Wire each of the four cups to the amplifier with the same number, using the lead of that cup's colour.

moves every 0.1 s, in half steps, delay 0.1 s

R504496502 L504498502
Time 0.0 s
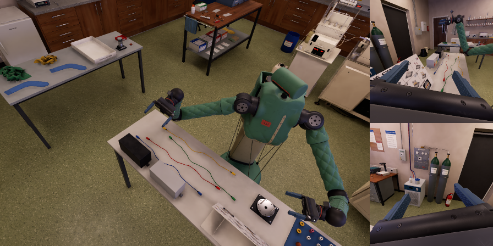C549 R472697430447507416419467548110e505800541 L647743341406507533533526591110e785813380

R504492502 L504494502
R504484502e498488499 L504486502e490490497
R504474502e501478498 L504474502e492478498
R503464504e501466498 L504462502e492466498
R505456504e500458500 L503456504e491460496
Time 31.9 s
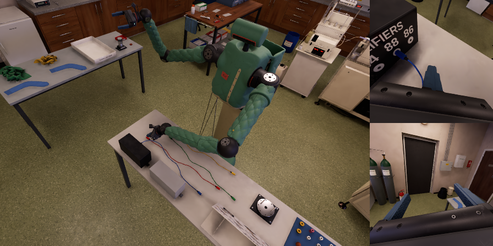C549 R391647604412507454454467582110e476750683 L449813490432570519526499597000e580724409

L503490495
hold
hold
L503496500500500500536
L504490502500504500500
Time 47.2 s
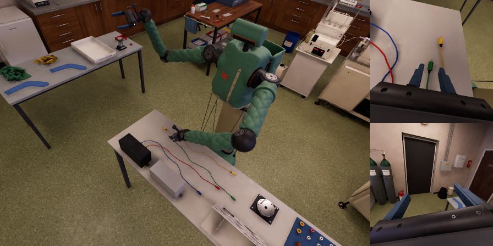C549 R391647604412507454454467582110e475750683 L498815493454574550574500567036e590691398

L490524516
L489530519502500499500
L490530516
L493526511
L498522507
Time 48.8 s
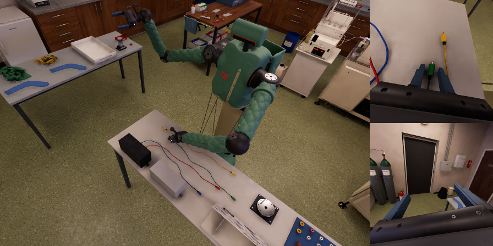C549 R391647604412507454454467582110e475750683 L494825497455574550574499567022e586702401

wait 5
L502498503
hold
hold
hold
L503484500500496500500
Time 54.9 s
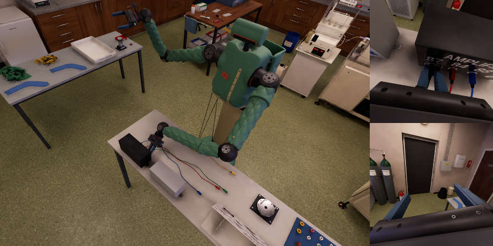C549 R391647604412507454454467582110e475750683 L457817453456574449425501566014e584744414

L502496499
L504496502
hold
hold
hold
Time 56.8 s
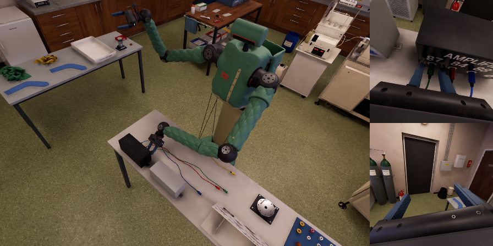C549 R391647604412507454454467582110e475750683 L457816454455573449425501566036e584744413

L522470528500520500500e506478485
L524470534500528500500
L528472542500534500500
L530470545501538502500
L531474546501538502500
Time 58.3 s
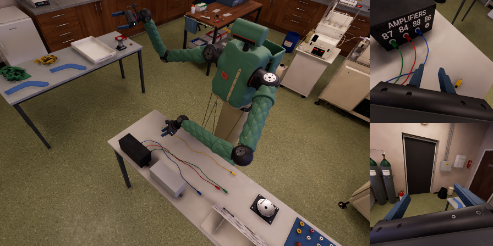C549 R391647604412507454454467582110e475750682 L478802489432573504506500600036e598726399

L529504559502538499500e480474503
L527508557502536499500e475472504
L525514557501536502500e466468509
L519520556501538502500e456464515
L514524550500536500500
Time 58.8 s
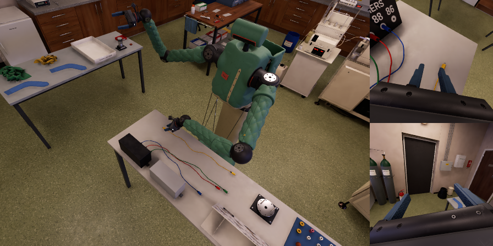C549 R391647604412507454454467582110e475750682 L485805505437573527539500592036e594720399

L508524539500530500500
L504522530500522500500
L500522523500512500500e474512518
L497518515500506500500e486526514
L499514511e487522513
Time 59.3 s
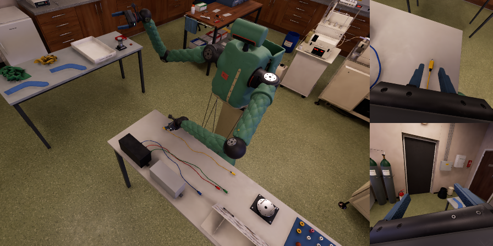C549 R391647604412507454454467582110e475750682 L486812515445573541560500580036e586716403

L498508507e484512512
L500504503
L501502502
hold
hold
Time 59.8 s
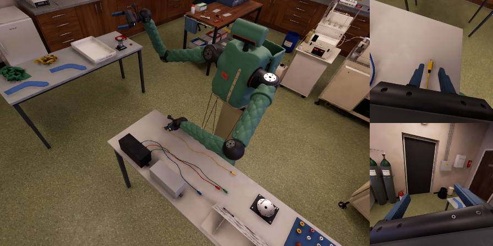C549 R391647604412507454454467582110e475750683 L485814517445573542561500580036e585720404

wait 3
L503498500
hold
hold
L495512507
L487524513500498500500
L484530515
L486530511
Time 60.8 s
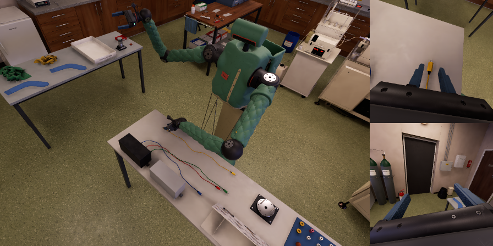C549 R391647604412507454454467582110e475750683 L483817518445573541560500580036e584724406

L492528509e478516520
L495522504
L500514503
L502510503
L503502500
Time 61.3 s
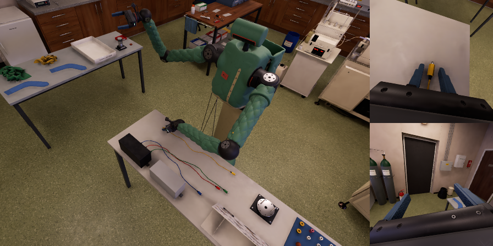C549 R391647604412507454454467582110e475750682 L480825520445573541560500580036e582729409

hold
L502496499500500500464
L503498500
hold
hold
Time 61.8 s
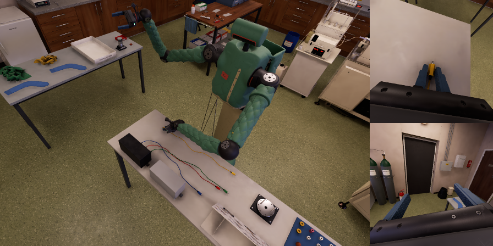C549 R391647604412507454454467582110e475750682 L480825520445573541560500580015e582730409

hold
hold
L502482499500496500500
L499466498500492500500
L495458497500486500500e499496498
L492456493500476500500e506514501
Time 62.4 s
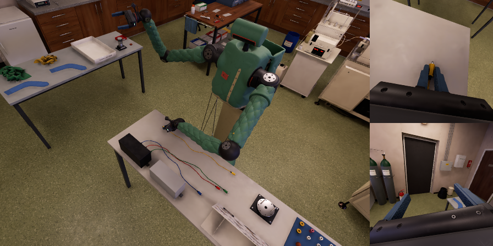C549 R391647604412507454454467582110e475750682 L480821520443573539557500582014e583730408

L483452488501468502500e509530505
L476450483501464502500
L470454481500462500500
L461456477500460500500
L457462475498460501500e476524524
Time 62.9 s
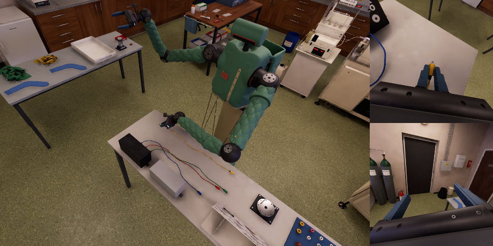C549 R391647604412507454454467582110e475750682 L473810516435573520529499596014e586736409

L456468473498460501500e470518526
L455476472500462500500e468520530
L454482470500462500500e466520534
L452486469498460501500e461520538
L452490469498460501500e461520541
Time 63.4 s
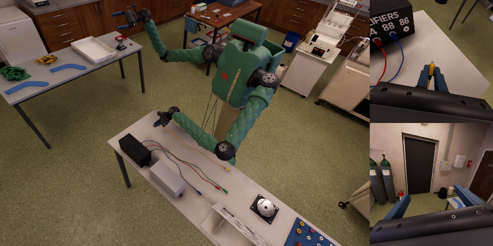C549 R391647604412507454454467582110e475750683 L460803508432573496493499600014e580742415

L452496469498460501500e461522544
L454502467498462501500e460524547
L454508467498462501500e459524548
L457510468501462502500e456518550
L460514468501462502500e446488545
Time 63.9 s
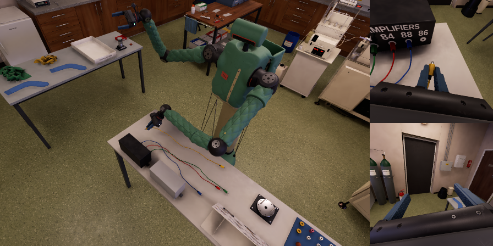C549 R391647604412507454454467582110e475750683 L447805500438573471458500591014e571747425

L462518468500460500500e433462545
L465522469498460501500e429452548
L465524469500464500500e433452550
L469524471500470500500e442460549
L475524471500478500500e452470543
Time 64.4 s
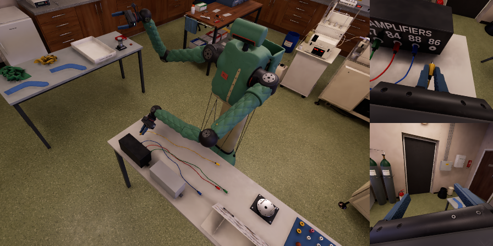C549 R391647604412507454454467582110e475750683 L436811491451572452430499571014e556738435

L478524472e470494533
L479518476500498500500e484508525
L485512481
L491504489500500500500
L497500492
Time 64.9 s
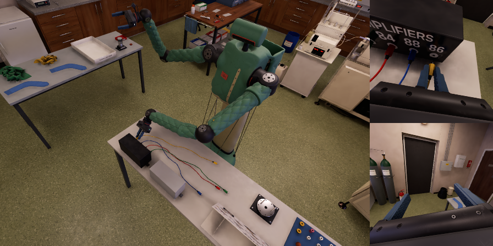C549 R391647604412507454454467582110e475750683 L430817485454572448425500566014e551735440

L499498496
hold
hold
hold
L498496494
L493496491
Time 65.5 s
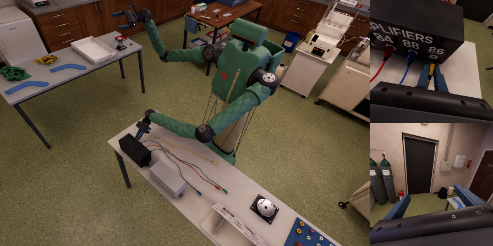C549 R391647604412507454454467582110e475750683 L429817484455572448425500566014e551735441

L493496491
L495496491
L495496491
L495496491
L493496488
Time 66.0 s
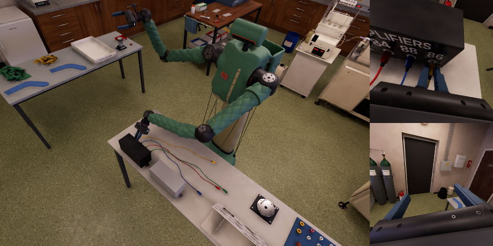C549 R391647604412507454454467582110e475750683 L427817482455573448425500566014e550735441

L488496481
L483498478
L481498476
L483498478
hold
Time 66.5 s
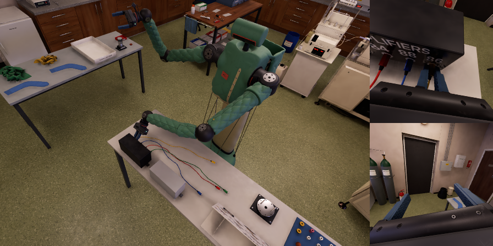C549 R391647604412507454454467582110e475750683 L426817480456574449425501566014e550735442

hold
L494498489
L499498496
L503498500
L505498503
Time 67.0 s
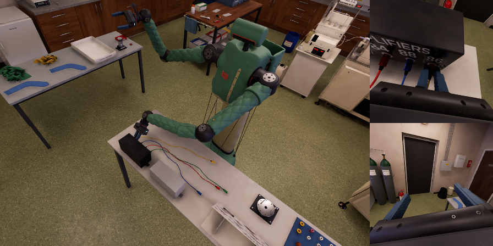C549 R390647604412507454454467582110e475750683 L426817480455573449425500566014e550735441

hold
hold
hold
hold
R513506487502498499460 L505496503500500500522
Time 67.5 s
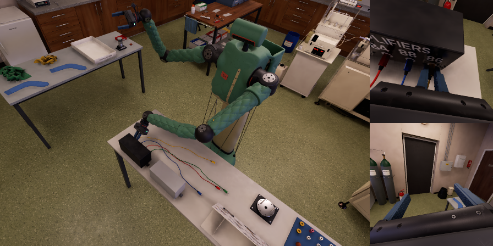C549 R391647604412507454454467582110e475750683 L426817480454572448425500566014e550735441

R523516474502494499460 L508494504
R530524461503492498460 L521482507
R539532449505490496460 L536466507
R552540436506486495466 L560450501e515474468
R564544426508482497500 L583436486
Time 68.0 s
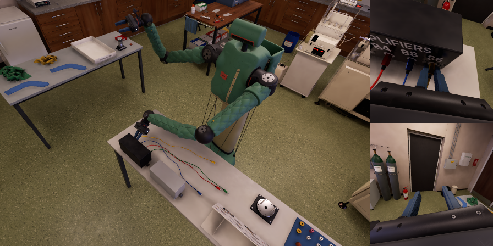C549 R396655594415511449448466578042e476753682 L428815481454572449425500567025e551734439

R566546420508482497500 L588440466500500500500
R558556416508482494500e509516498 L588450454
R548558419507482492500 L582458446
R548562419507482492500 L583458440499500498500
R551558419508482494500 L584458439e568466434
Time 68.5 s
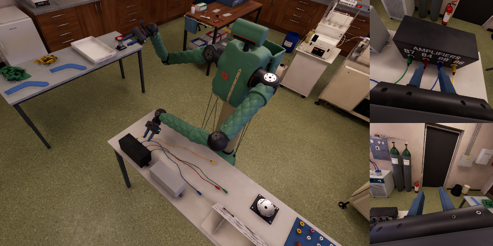C549 R412670573425519436435464566036e478757681 L451800470453572449425499567036e566725420

R559552420508482494500 L587458439498502501500e572464436
R563550422508482494500 L589458438e575468441
R562550421506482495500 L590460437e581474444
R559552420506482495500 L586460435e583472447
R558554421508482494500 L583464434500502500500e585476453
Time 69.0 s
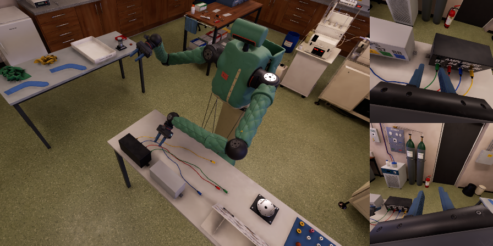C549 R427685551437527427423463552036e477758679 L474790454452571449426499568036e588715401

R555556421508482494500 L583466434e589474455
R556554423508482494500 L583466434498502501500e590470460
R558556421508482494500 L585466433e596472463
R561554422508482494500 L586466432e601470466
R561552422508482494500 L585466433500502500500e605472471
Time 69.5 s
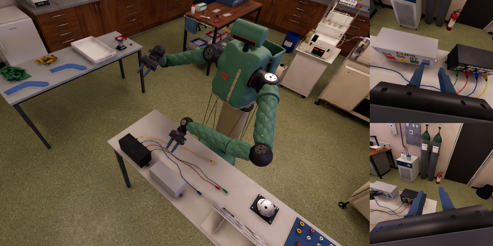C549 R441701529451536420414465537036e473759672 L496781436451570449428499569036e615707389

R559552423508482494500 L582466433e608476476
R559556420508482494500 L584468432498500501500e612480481
R559554423506484495500 L584470432498500501500e611476486
R559556423506482495500 L585470430e613476492
R559554423508482494500 L584468432500502500500e614478499
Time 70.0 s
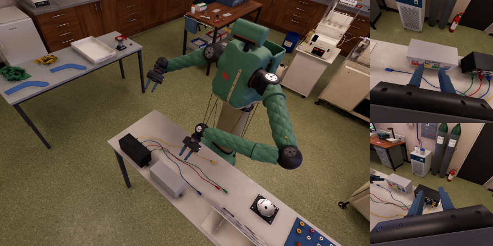C549 R456716508466543416408467520036e469766657 L518773417450570449428499570036e646700382

R559554423508482494500 L584468432498502501500e618480504
R559556423508482494500 L585472430498502501500e618488511
R558554421508482494500 L585468430e618486517
R557554424506482495500 L584472432500502500500e611486522
R557554427506484495500 L582472433e608492527
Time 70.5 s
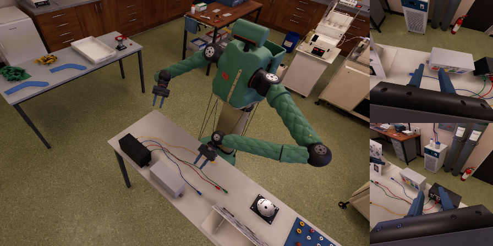C549 R472732486483551416404472502036e469775637 L540766398448569449430499571036e680694385

R557556427508484494500 L582472433498502501500e609496531
R557556427508482494500 L582470433e604496535
R556556428508482494500 L582472433e595498537
R556556428508482494500 L584474432e593500541
R554554430506484495500 L580474434498502501500e585502543
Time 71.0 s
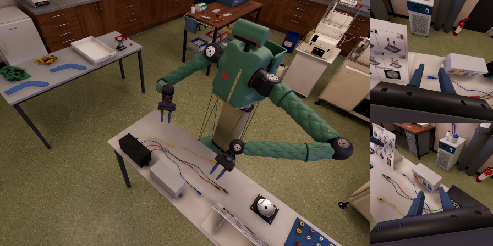C549 R487747466499557418404477485036e472783618 L562759379447569450430499572036e711692395

R556556428506484495500 L582472433
R556556428508482494500 L584472432497502500500
R554554430508482494500 L582474436
R556556428507482492500 L583476434498502501500
R556558428505484493500 L583476434
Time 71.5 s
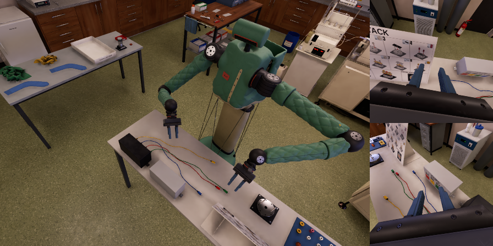C549 R502763445515562423407484468036e477788599 L585753361446568450432500573036e735694409

R554556432506484495500 L583476434e546510543
R555556431508482494500 L585476433e542514541
R554556430508482494500 L583476434498502501500e536514536
R554556430506484495500 L574480445
R554558432506484495500 L561486457
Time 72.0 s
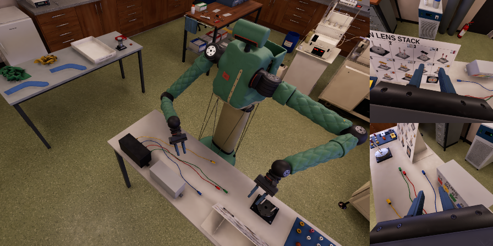C549 R517779425531566431412492453036e483791581 L607748342445567450433499574036e750697422

R555558434508484494500e537504420 L544488468
R554558432508484494500e541504417 L534488476
R554556432505486496500 L523490484
R554558432503488498500 L517492492
R551558435 L509494498
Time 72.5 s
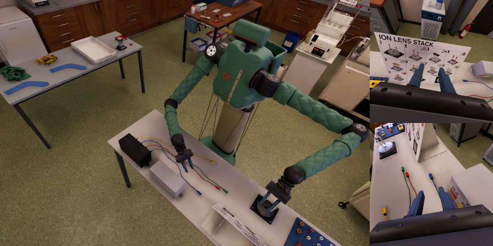C549 R531796406543568441420499440036e492792562 L617746334445567451433499574036e755698428

R549558436 L506494501
R542550444
R535544454500500500500e548502447
R524534466
R520526477
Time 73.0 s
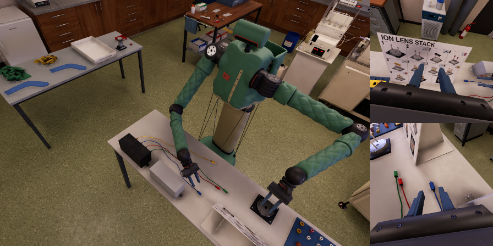C549 R543811390545569443421500439036e503793547 L618746333445567450433500574036e756698428

R513516484
R509510493
R505504496
hold
hold
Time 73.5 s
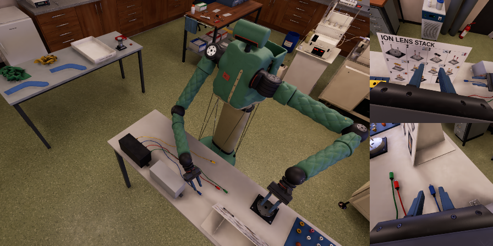C549 R545815386544569442421500439036e507794544 L618746334445567450433500574036e756698428

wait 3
R501494504 L498496507
R502494506 L496496508
hold
hold
R501498502
R506508495
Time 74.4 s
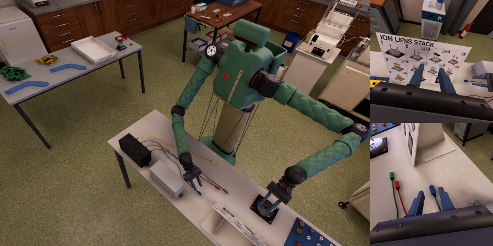C549 R546815387544569442421500439036e507794544 L617746334445567450433500574036e756698428

R513520487
R516528485
R513528487
R508526494
R505520496
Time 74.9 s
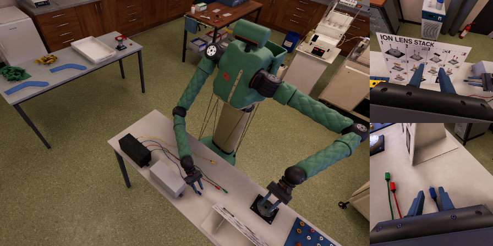C549 R549821383544569442421500439036e511794541 L618746334445567450433500574036e756698428

R503514500
R501508502
hold
hold
R500496503500500500464
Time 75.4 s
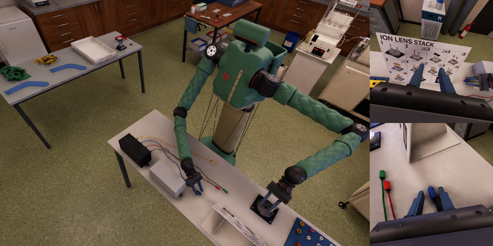C549 R549825383544568442421500439036e512795541 L617746334445567450433500574036e756698428

hold
hold
hold
hold
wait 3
R499480506499502498500
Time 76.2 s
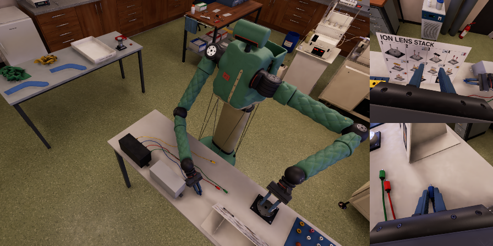C549 R549825383544569442421500439014e512795541 L617746334445567450433500574036e756698428

R498462507499504498500
R491452512500514500500e500500500
R485452517500522500500e505508509
R477450526498530501500e502514522
R469448535498534501500e501518530
